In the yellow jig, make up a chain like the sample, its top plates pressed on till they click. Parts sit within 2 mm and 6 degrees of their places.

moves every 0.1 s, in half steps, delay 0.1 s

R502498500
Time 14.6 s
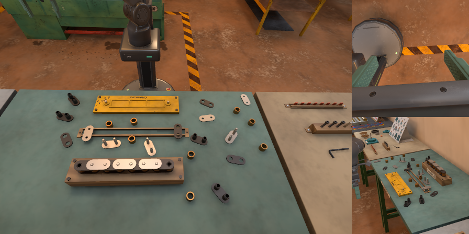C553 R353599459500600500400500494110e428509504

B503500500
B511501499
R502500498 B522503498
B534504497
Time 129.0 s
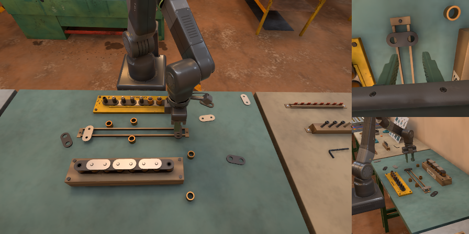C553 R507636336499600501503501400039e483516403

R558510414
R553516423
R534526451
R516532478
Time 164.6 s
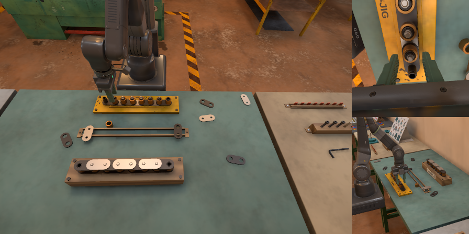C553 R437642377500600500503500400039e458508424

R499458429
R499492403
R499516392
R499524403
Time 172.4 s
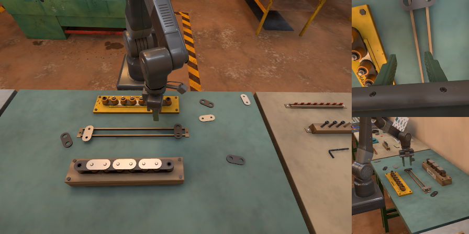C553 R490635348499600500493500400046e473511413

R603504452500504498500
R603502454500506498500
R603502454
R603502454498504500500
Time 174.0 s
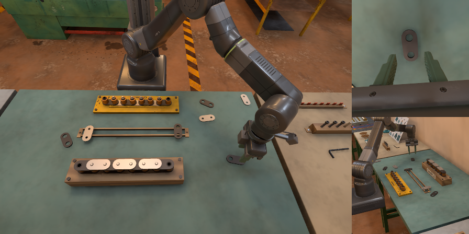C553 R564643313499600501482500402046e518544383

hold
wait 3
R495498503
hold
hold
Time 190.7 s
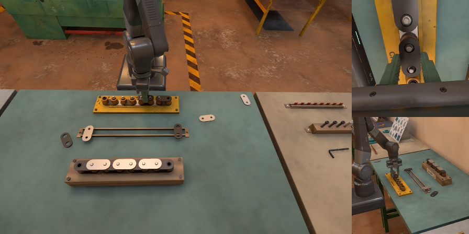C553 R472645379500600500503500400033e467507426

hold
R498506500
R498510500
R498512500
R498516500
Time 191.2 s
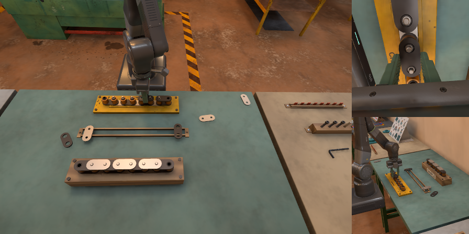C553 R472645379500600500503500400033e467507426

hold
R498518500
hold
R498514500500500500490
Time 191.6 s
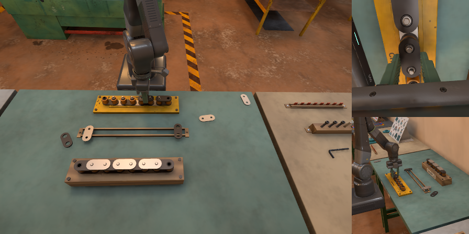C553 R472646379500600500503500400032e467507425

R500514500500500500490
R500514500500500500490
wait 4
R498506500
R498500500
R498494500
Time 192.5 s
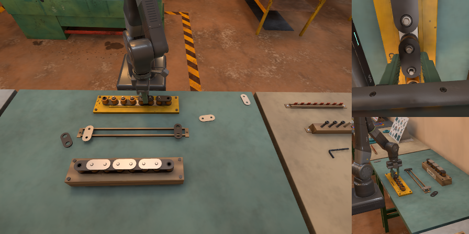C553 R472646379500600500503500400033e467508425

R500490500
hold
hold
hold
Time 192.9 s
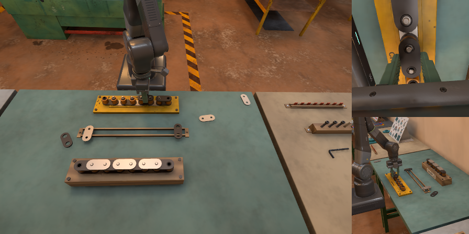C553 R472645379500600500503500400033e466507427

R500502500
R500508500500500500512
hold
hold
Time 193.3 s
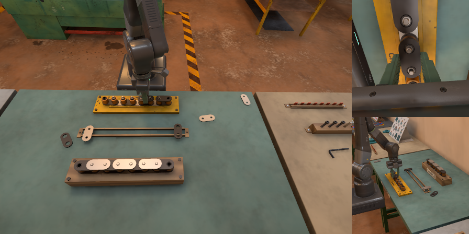C553 R472646379500600500503500400033e467508425

hold
R498496502
R498482502
R500466500500502500500
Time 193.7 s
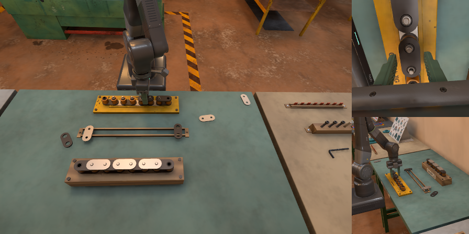C553 R472645379500600500503500400045e467507426

R505454495500512500500
R512448488500524500500
R524464476500532500500
R534484465500536500500
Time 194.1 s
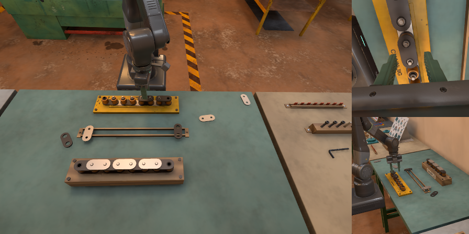C553 R474635377500600499491499400045e462506435

R536498463502536500500
R534502467500536500500
R529502470500538500500
R529502470500538498500
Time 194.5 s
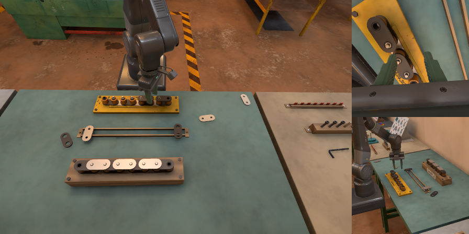C553 R481635370499600500464500407045e466507430

R529502470500536498500
R529502470500536500500
R529502470500538500500
R531502471498538500500
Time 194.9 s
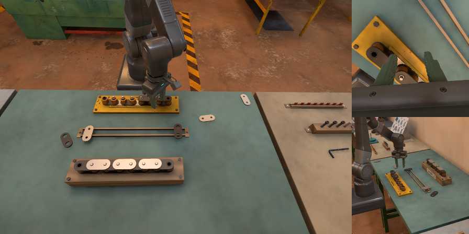C553 R488635363500600500439500421045e470508423

R531500471498538500500
R529502470500536500500
R529502470500536500500
R529502470500538498500
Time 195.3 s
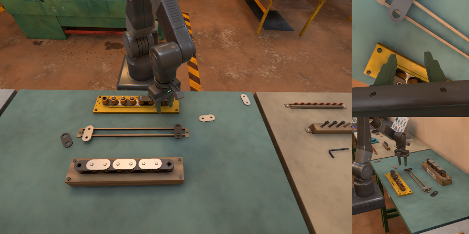C553 R494636356499600500419500441045e474510418

R529500470500538498500
R529502470500536500500
R529502470498536500500
R529504470498536500500
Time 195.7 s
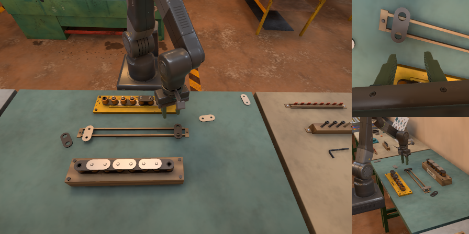C553 R501636350500600500406500466045e479512412

R531512471500536500500
R531522471500532500500
R520528479500524498500
R508526491500516498500
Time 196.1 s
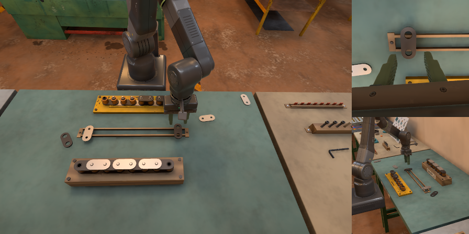C553 R508640343499600500400499491045e484515405

R500514500498510500500
hold
hold
hold
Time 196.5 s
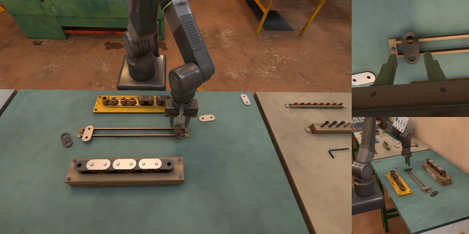C553 R508643342500600500400500497045e486517402

R498518502
R498538502
R498546500
R498544500
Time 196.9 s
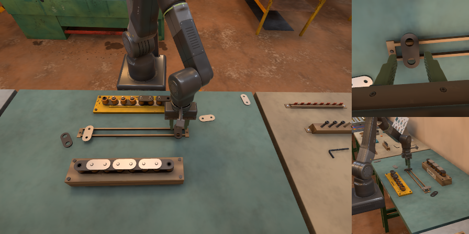C553 R508648343500600500400500497045e488518400

R498530502
R498516502
hold
hold
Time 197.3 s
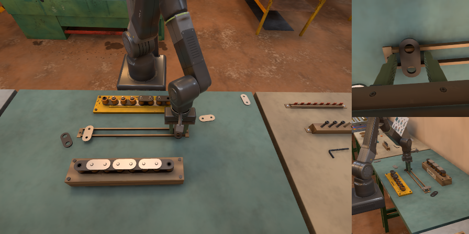C553 R508654342500600500400500497045e491521396

R500498502500500500460
R500500502500500500460
R498500502500500500460
R498498502500500500467
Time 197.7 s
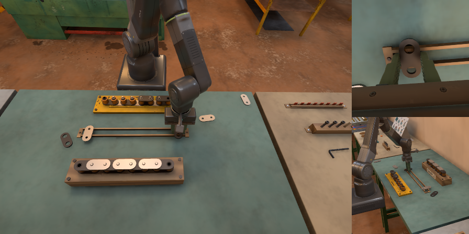C553 R508654342500600500400500497033e491521395

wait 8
R497498504
hold
hold
hold
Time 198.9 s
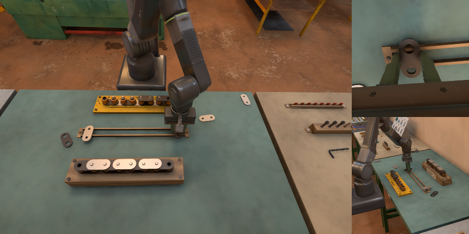C553 R508654343500600500400500497033e491521395

R498482502500498500500
R495466505500492500500
R479458515500482498500
R461460526500472500500
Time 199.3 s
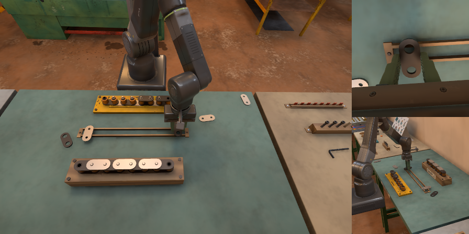C553 R507650343500600500400500492033e489520398

R453468531500468500500
R453476531500466500500
R453480531500464500500
R453482531500462500500
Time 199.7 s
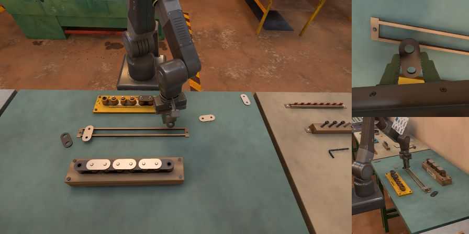C553 R498643349500600500405500468033e482514406

R453482531500464502500
R455482529500464502500
R455482529502464500500
R455484529502464500500
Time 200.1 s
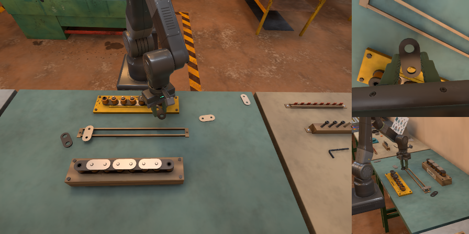C553 R488640356500600499418500443033e475511413

R455486529500464500500
R455488529500464502500
R455492529500464502500
R453494531500464500500
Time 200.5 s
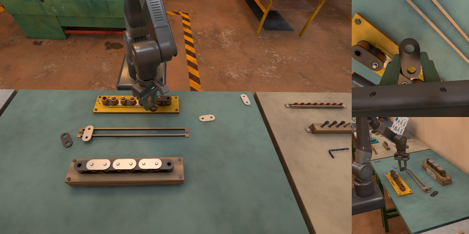C553 R478637362500600500437500423033e469508421

R453496531500464500500
R455498529500464500500
R455500529500462502500
R455500529500462502500
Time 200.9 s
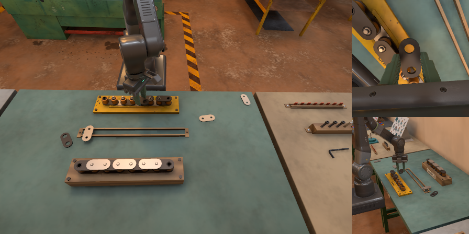C553 R468637369500600500460500408033e464507427

R454500531500464500500
R454498531500464500500
R455500529500466502500
R457502526500470502500
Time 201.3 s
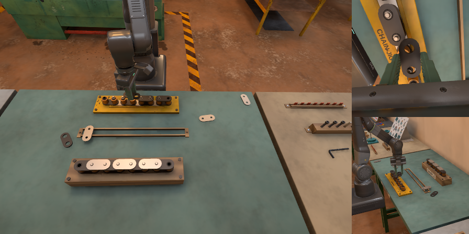C553 R458636375500600500487500401033e461506433

R469510517500476500500
R482518511502484500500
R493514505502492502500
hold
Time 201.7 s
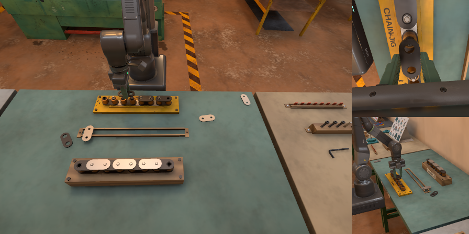C553 R452639379500600500503500400033e461506434

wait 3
R500500500
hold
R500502500
hold
